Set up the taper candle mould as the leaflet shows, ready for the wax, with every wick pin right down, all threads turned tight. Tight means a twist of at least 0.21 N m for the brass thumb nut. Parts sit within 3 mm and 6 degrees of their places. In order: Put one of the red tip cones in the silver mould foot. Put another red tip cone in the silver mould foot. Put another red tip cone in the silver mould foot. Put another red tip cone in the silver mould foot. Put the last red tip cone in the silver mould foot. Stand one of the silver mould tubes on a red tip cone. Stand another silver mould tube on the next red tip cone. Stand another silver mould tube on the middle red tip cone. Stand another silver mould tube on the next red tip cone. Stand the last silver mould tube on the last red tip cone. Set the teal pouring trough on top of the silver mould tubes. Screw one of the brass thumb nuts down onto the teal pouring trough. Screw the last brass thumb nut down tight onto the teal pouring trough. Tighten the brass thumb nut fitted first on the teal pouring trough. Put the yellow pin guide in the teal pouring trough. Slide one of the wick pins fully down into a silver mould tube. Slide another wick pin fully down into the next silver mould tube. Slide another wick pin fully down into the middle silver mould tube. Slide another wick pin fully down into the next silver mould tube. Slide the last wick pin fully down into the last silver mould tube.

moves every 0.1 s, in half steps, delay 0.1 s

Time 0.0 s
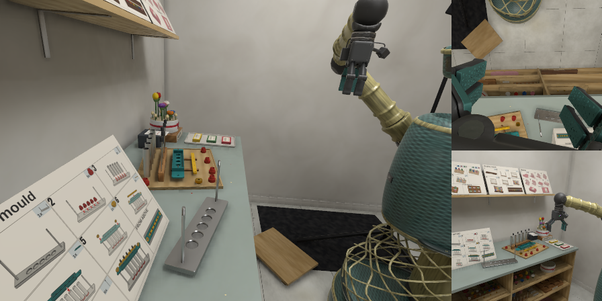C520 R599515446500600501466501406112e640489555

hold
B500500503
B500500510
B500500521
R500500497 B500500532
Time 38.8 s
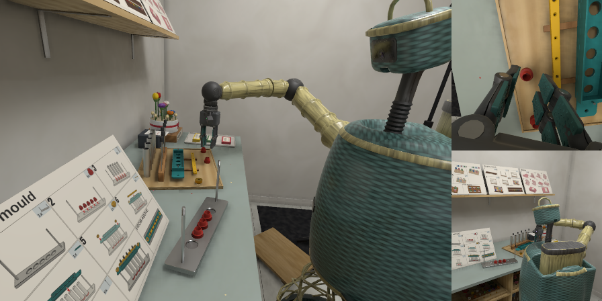C520 R488590519500600499403500526032e593528579

R502516507
hold
hold
hold
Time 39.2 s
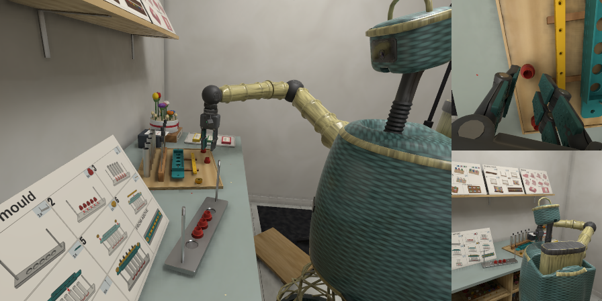C520 R488592520500600500403500526032e593529579

R499524499
R497546497
R497552497
R500546497
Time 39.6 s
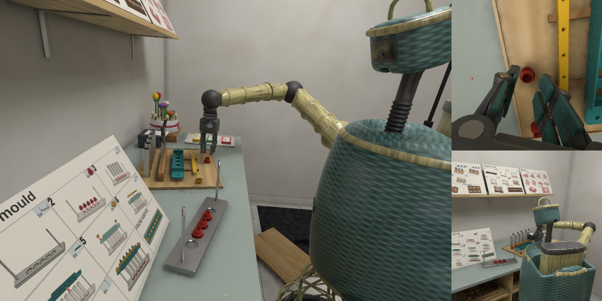C520 R488600520500600500403500526032e592531580

R501534499
R501524499
R501514499
hold
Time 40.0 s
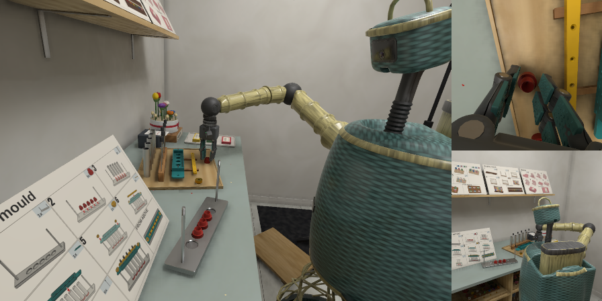C520 R488606520500600500403500526032e591533580

hold
R499500499500500500480
hold
hold
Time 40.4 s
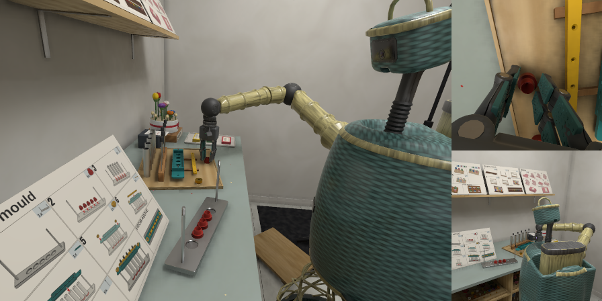C520 R488606520500600500403500526017e591533580

hold
R500496500
R500478500500500500493
R500458500500500500504
R501456499
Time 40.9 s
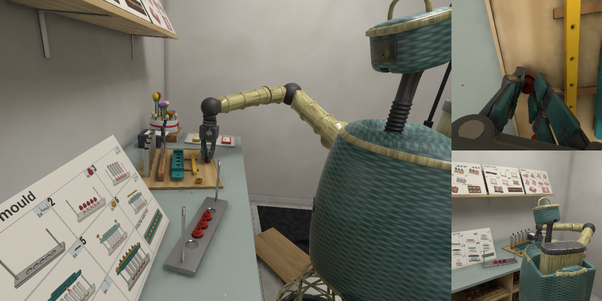C520 R488603520500600500403500526017e592532580

R501466499
R499482499
R499494499
hold
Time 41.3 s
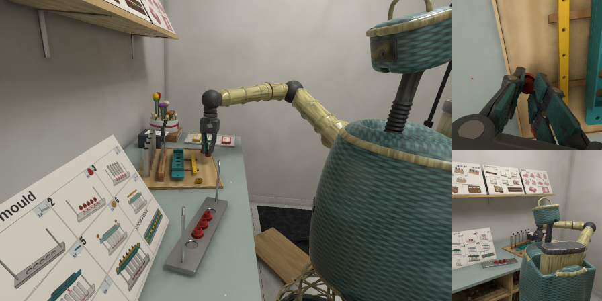C520 R488597520500600500403500526017e592530579

hold
hold
hold
R498472482e496492496
R495448462e484480487
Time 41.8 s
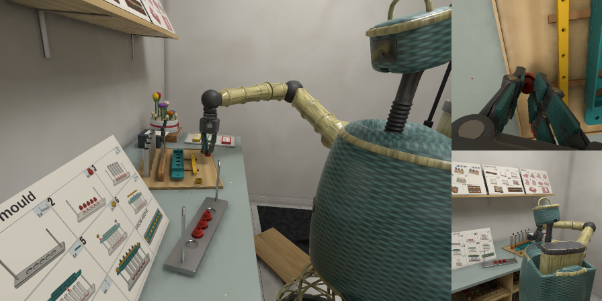C520 R488595518500600500403500526017e592529579

R493442432501500501500
R489452405
R487466393500502500500
R486474388
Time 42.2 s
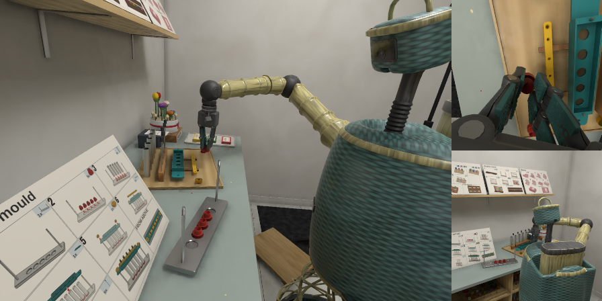C520 R486585500500600501404499527017e583521572

R489480388
R490484387
R490486387e436472449
R490488387e436476446
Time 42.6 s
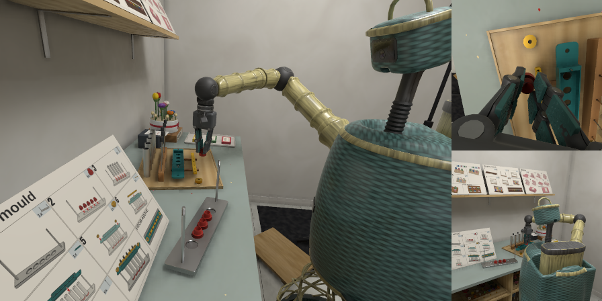C520 R484581476500600501404500527017e569513560

R491494388
R494496386
R497498385
R503502385
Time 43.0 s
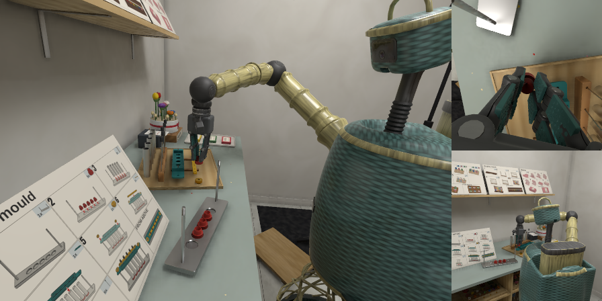C520 R483580452500600501404500527017e555507546

R510508387
R518516389
R537526402
R553538417
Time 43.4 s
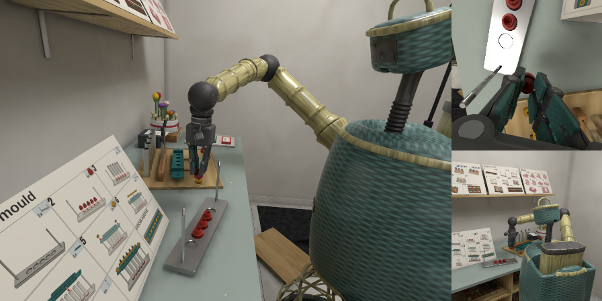C520 R487584428500600501404499527017e545502531

R554548441496500501500
R548554463
R529548481
R513538493
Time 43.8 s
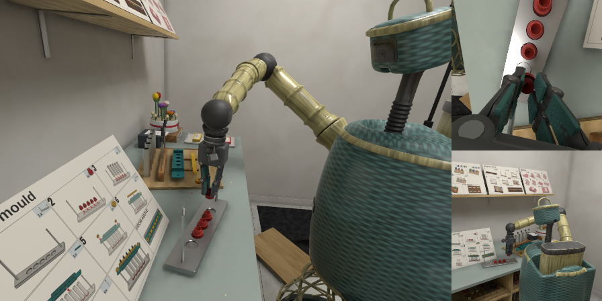C520 R497594419499600500404499527017e541502526

R504520499
hold
hold
R500500500
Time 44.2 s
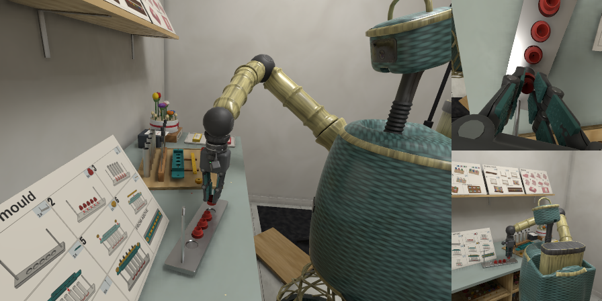C520 R497597419499600500404499527017e540503526

R500504500
R500520500
R499536499
R499536499
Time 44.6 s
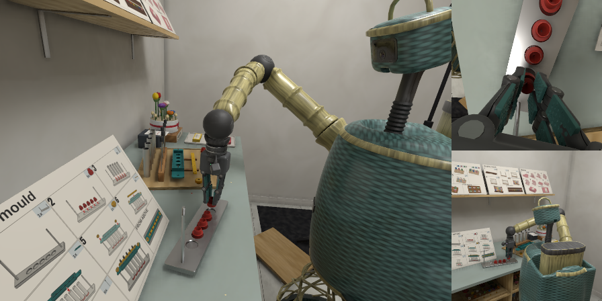C520 R497601419499600500404499527017e538505526

R500526500
R500518500
R500514500
R500510500
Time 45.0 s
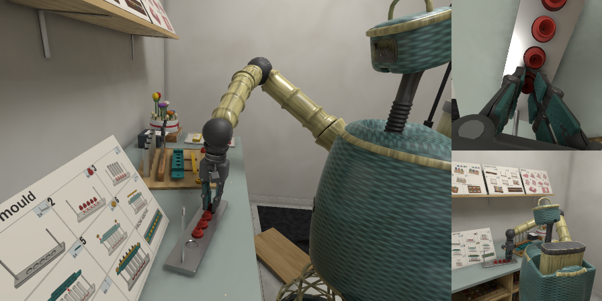C520 R497606419499600500404499527017e537507525

hold
R500506500500498500500
hold
hold
R500504500500500500510
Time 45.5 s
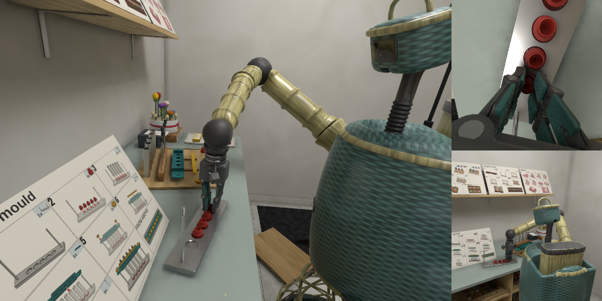C520 R497606419499600499404499527017e537507526

hold
R500502500
hold
hold
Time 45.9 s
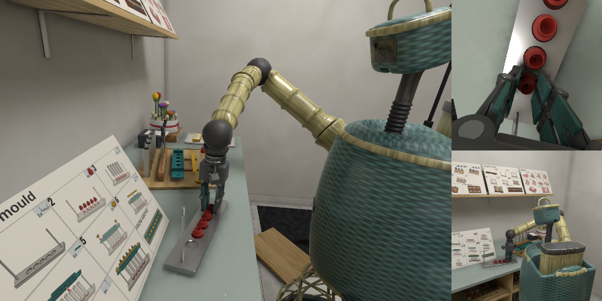C520 R497606419499600499404499527027e537507526

hold
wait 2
R497470500e507496504
R490442504500500500505
R471430519
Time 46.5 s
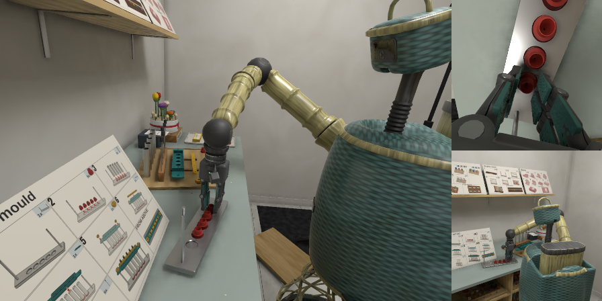C520 R497602419499600499404499527027e539506527

R448434533501502499500
R438448555
R442462571501502499500
R460472590
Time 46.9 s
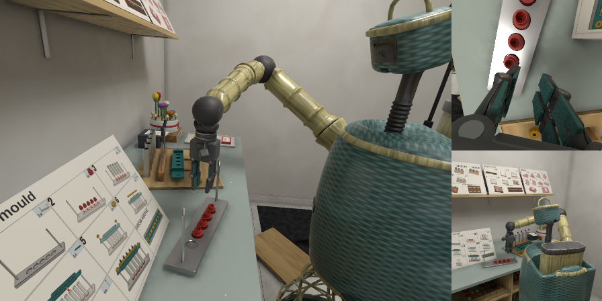C520 R486589428500600500404500528032e543505533

R476480599
R489486603501500501500
R496490605
R499490605503500500500
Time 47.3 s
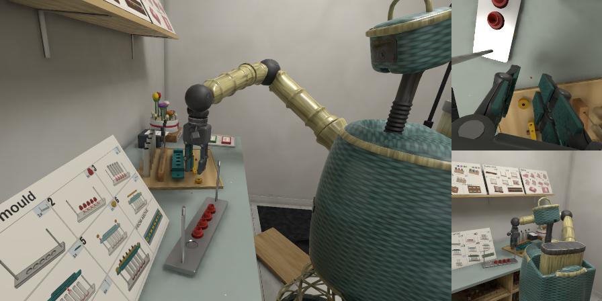C520 R481585449500600500404500528032e554508547

R499488605
R499488605
R500486606
R501486605
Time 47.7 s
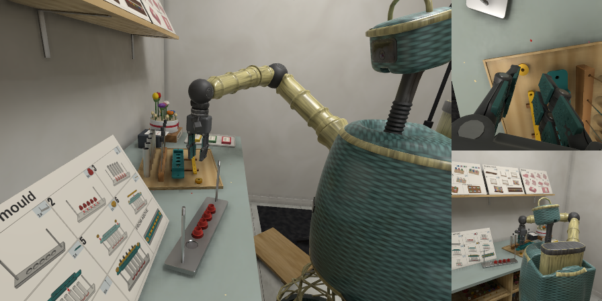C520 R480582472500600500404500528032e567512559

R501486605e554524547
R503488606e554526545
R504492605e554524539
R504492605e554522536
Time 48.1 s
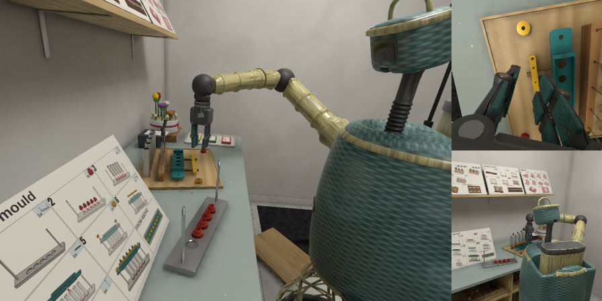C520 R481580495500600500404500528032e579518569

R504492605e551522533
R504496605e548524530
R504500605e543526528
R503510603
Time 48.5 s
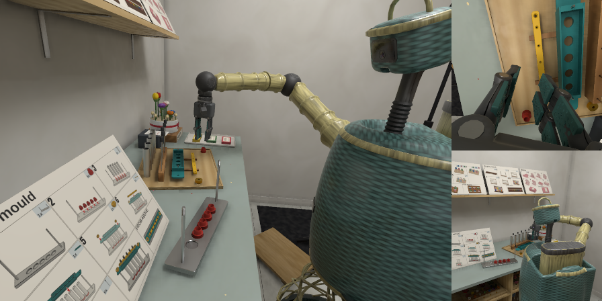C520 R482578518500600500404500528032e590524576

R500520603
R498530599
R497534592501498499500
R495536579
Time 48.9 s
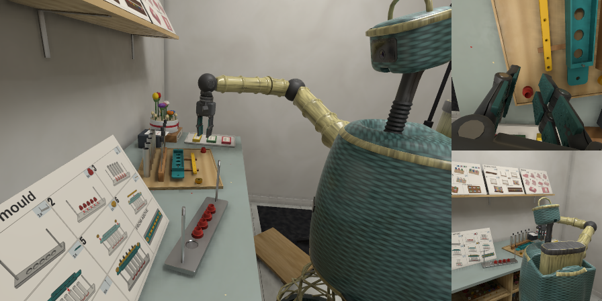C520 R482583541500600500404500528032e596530580

R497538564
R499534541501498501500
R500524523
R499512507
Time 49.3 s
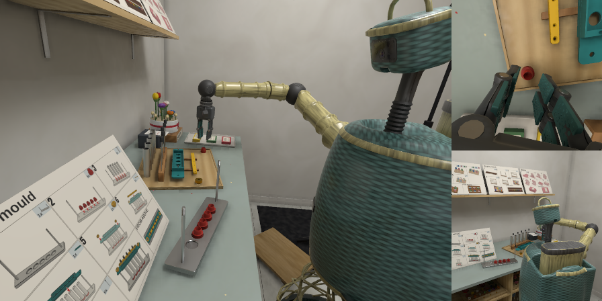C520 R481591553500600499403500526032e599534582

hold
R500500497
hold
hold
